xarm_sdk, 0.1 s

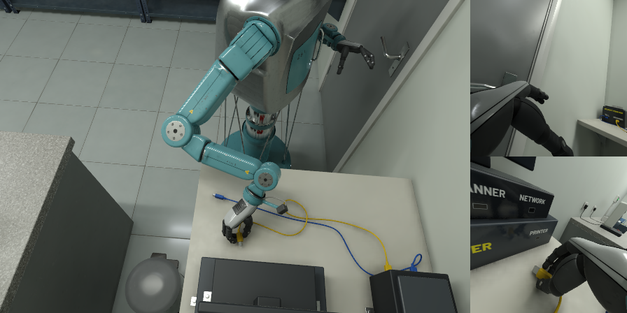R 269 -603 18, 27 -24 -93, -55 -83 6, 17, tips 15 28 125, 21 64 125, 4 55 125. L 278 192 78, 52 -80 -30, -80 -32 -51, 96, tips 15 12 123, 21 -106 124, 4 -106 125. Base. Camera 378 -822 936, -26 42 -87, 82 57 3
right.set_servo_cartesian([269.4, -602.9, 17.7, 176.4, -21.2, -32.0])
right.set_gripper_position(149)
right.move_thumb(15.0, 27.7, 124.7)
right.move_index(21.0, 64.0, 125.1)
right.move_middle(4.3, 54.9, 124.7)
left.set_servo_cartesian([278.3, 192.3, 78.4, -120.4, -53.5, -122.0])
left.set_gripper_position(850)
left.move_thumb(15.1, 11.9, 123.1)
left.move_index(21.2, -105.6, 124.2)
left.move_middle(4.1, -106.2, 125.3)
base.move(0.0, 0.0, 0.0)

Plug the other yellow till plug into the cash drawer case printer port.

right.set_servo_cartesian([269.7, -601.4, 13.6, 176.9, -20.9, -31.9])
right.set_gripper_position(81)
right.move_thumb(16.0, 37.7, 122.7)
right.move_index(21.0, 59.0, 124.1)
right.move_middle(4.3, 54.9, 123.8)
left.set_servo_cartesian([278.4, 192.1, 78.5, -120.4, -53.5, -122.0])
